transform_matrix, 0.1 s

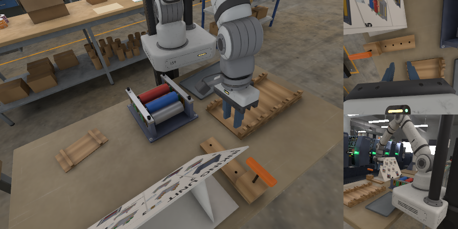R 636 -31 168, 9 5 -99, -99 -9 -10, 34. Base. Camera 893 -272 552, -66 17 -73, 35 93 -9
matrix: 0.099 -0.991 0.094 0.636 -0.994 -0.094 0.052 -0.031 -0.043 -0.099 -0.994 0.168; gripper: 0.034
base: 0.000 0.000 0.000

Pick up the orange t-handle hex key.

matrix: 0.252 -0.964 0.080 0.650 -0.967 -0.249 0.043 -0.027 -0.021 -0.088 -0.996 0.169
